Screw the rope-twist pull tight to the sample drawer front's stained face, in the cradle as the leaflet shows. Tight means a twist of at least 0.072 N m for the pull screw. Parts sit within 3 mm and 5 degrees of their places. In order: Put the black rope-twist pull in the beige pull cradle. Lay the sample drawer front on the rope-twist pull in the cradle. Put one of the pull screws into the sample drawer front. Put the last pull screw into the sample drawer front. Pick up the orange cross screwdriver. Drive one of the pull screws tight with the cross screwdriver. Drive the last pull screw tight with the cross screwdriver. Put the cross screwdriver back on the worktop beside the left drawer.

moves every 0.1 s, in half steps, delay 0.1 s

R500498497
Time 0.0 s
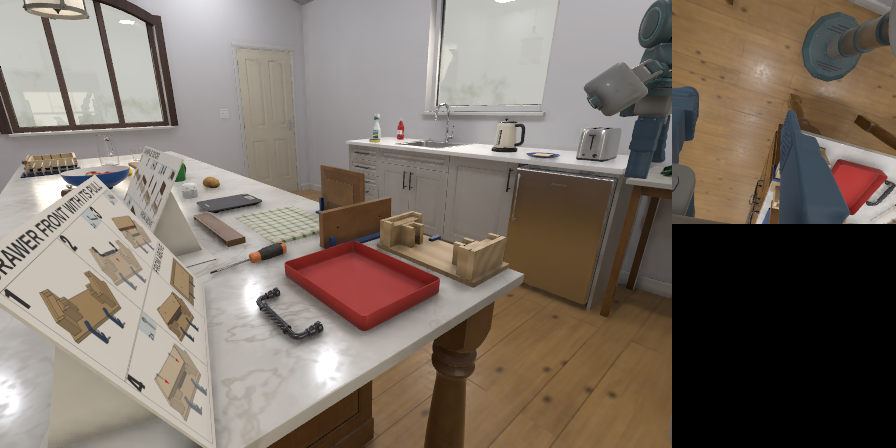C518 R643532418500600500421500438090e631393360

R489496491
R473496482497500500497
R450494467494500501500
R428494453490500500500
R412492441487502500500
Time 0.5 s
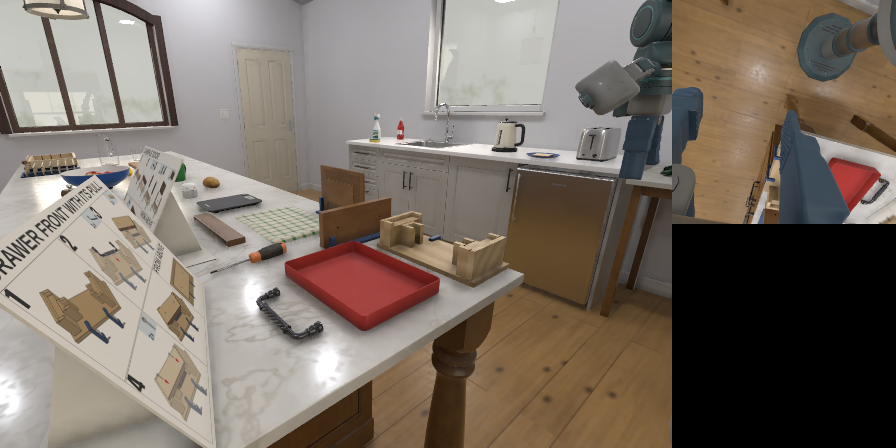C518 R636531414500600497421498438087e628392359

R406492436487502501496
R405490433488500499500
R405490433487500498497
R406490432488500497500
R406490432488498497497
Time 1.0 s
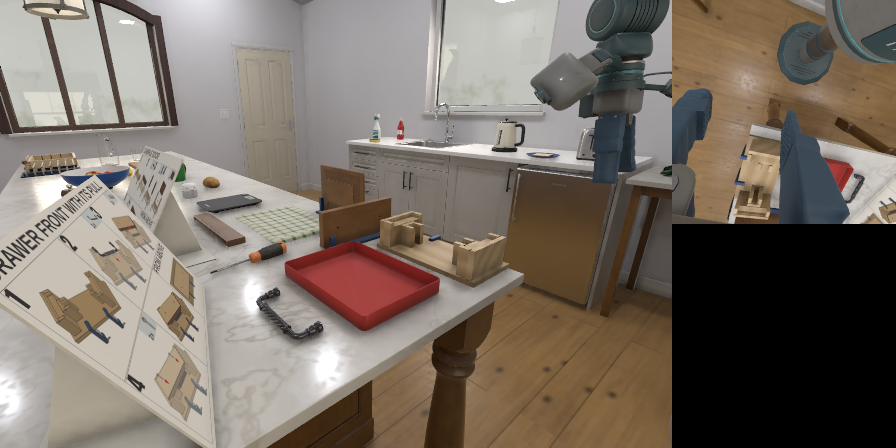C518 R612530398502599486421493440080e616388354

R406490432489498495500
R404488435490498493497
R402488438492498490500
R400490441494498491497
R399490445496498492500
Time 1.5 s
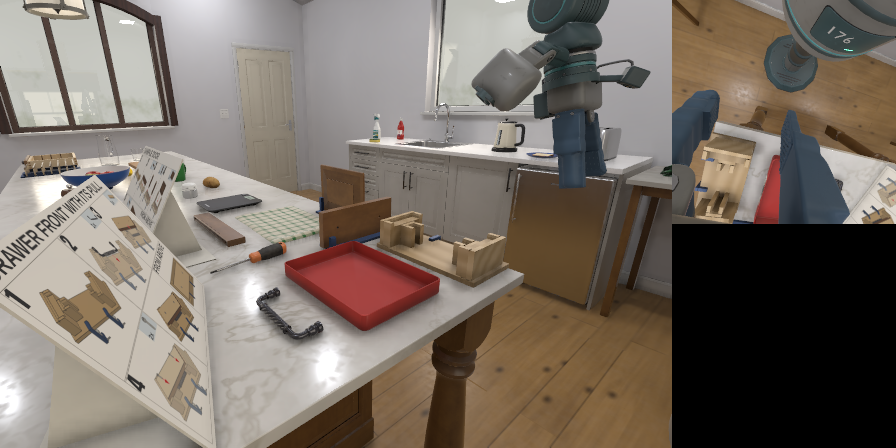C518 R587527382511597479421496438071e603386347

R397490452499498492497
R395490457500498493500
R393490458504498495500
R393490461505498497500
R394492462505498497495
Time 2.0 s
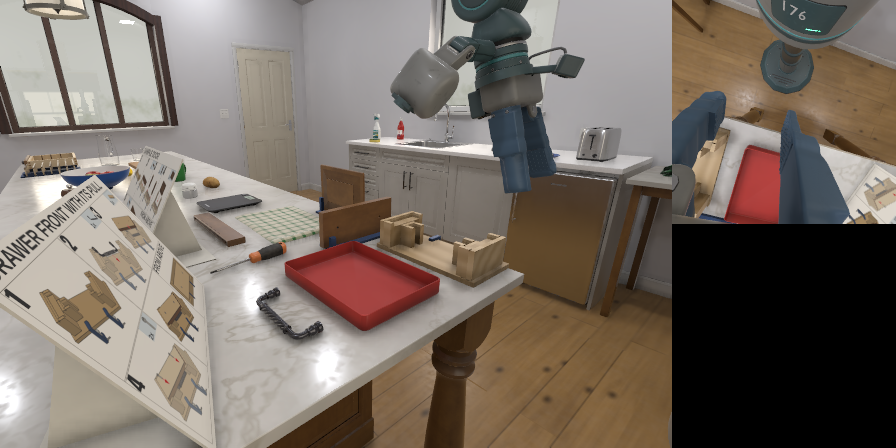C518 R560525370519596481422503437068e588387341

R393492462507498498500
R392492462507498501500
R393492461507500501500
R394494459506500503496
R394494459507500504500
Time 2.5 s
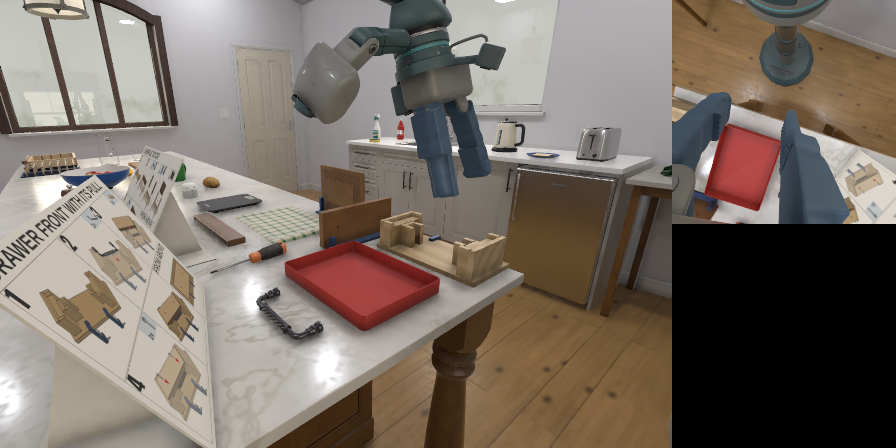C518 R532524360522597488423509436060e575391335

R395494456507500507500
R396492453507500507500
R397492451506500508497
R399494449506500508500
R402494446506500508500
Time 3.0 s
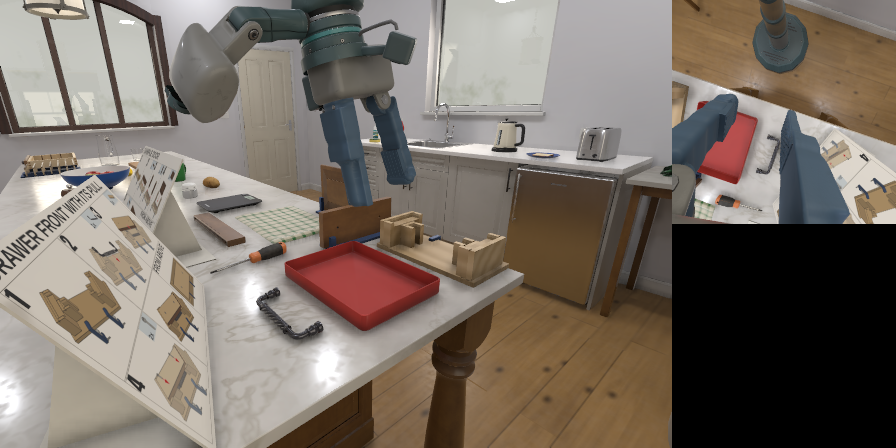C518 R505522348518598494423511437056e562396328

R400494442504500510500
R403494439504500510497
R405494437504500510500
R407494436503500511500
R409494433502500513500
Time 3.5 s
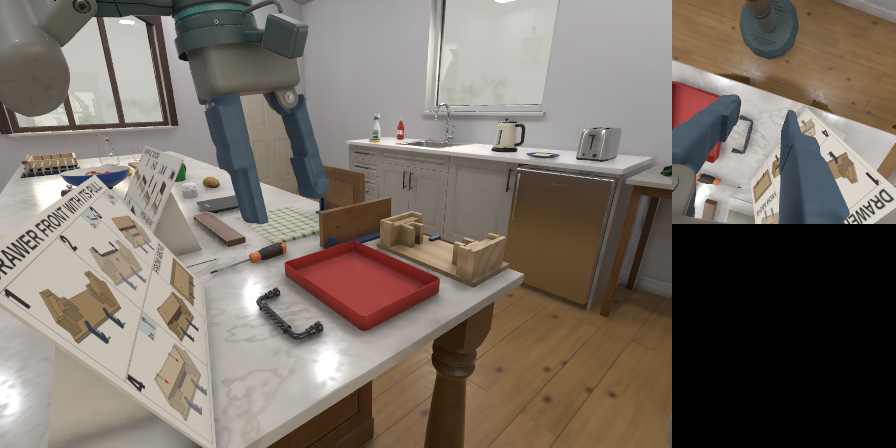C518 R479521333512599499423509437053e551404320

R411494431502500513500
R415494430502500513500
R418494432501502511497
R435494443499502510500
R456496460499500510500
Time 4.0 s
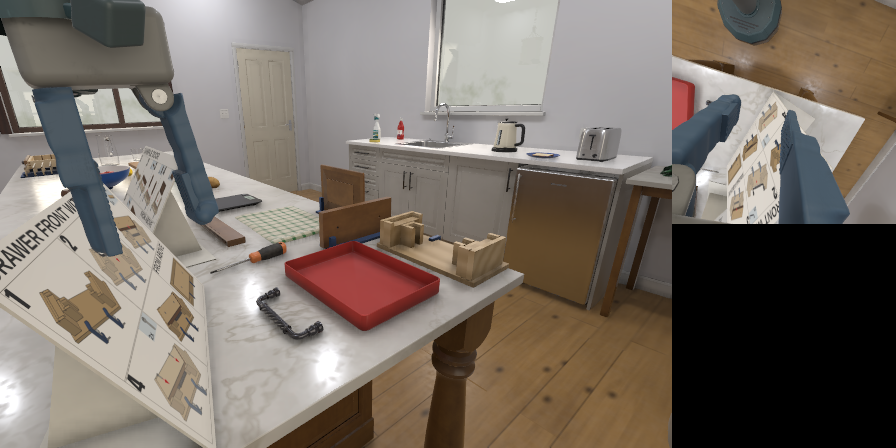C518 R457520315504600501421503438051e541413311

R477496478
R492496491
hold
hold
hold
hold
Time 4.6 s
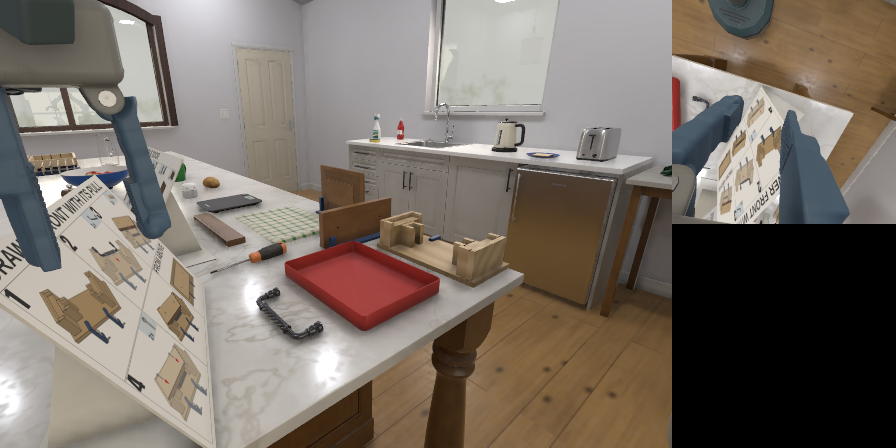C518 R452520311500600500422500438050e539415308

hold
hold
hold
R506496499
R508494499
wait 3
E501501
E515513
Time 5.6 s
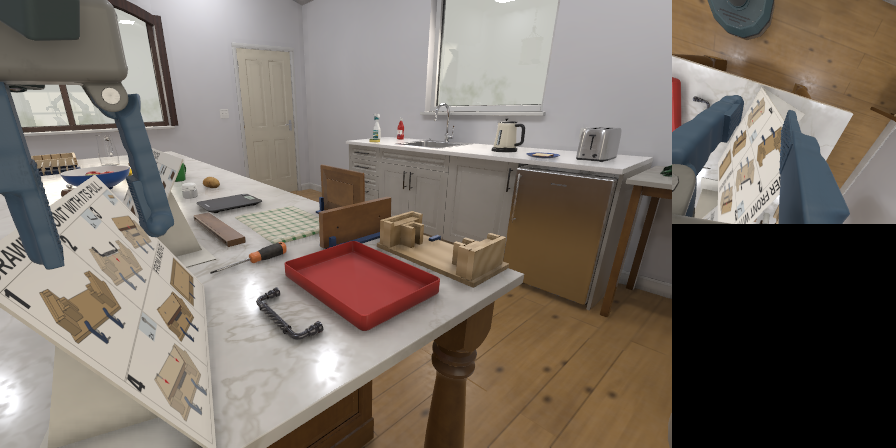C518 R453520311500600500422500438050e539415308

E543537
E578568
E610595
E628612
E631614
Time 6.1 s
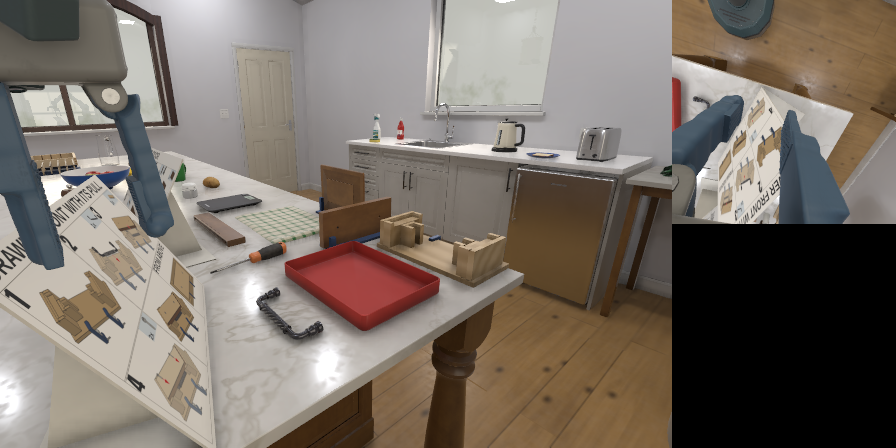C518 R453520311500600500422500438050e539415308

E616602
E587576
hold
hold
hold
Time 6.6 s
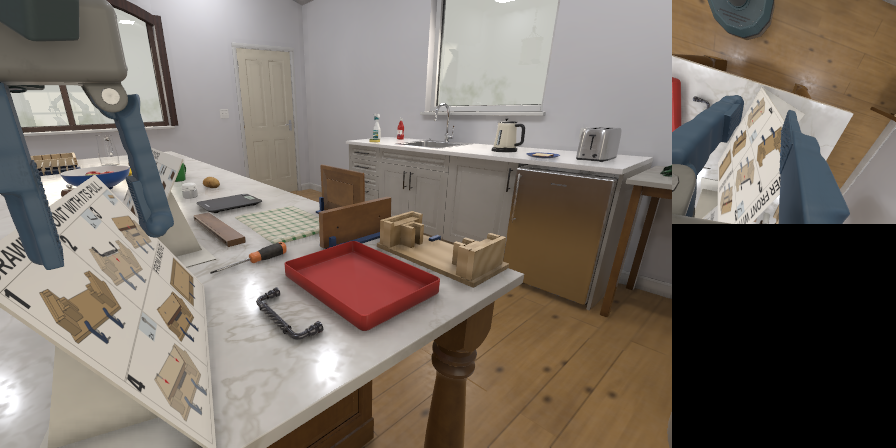C518 R453520311500600500422500438050e539415308

hold
hold
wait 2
B502499500
B510496500
B524492500
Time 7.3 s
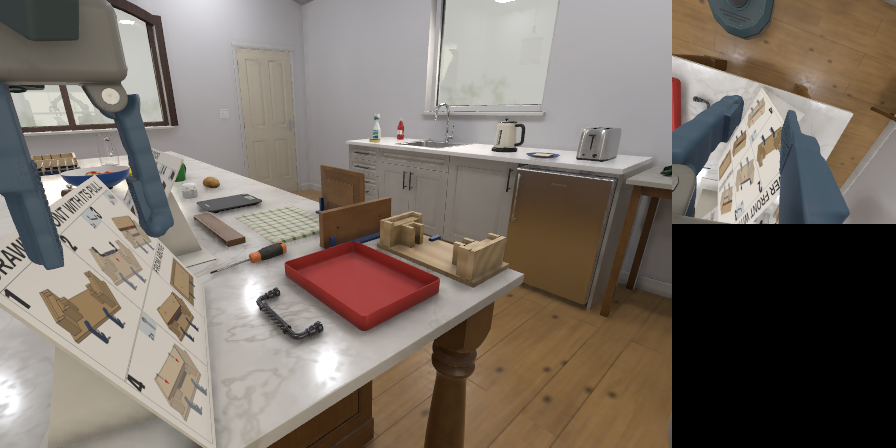C518 R453520311500600500422500438050e539415309

B537487500
B548483500
B554480500
B557479500
B555480500
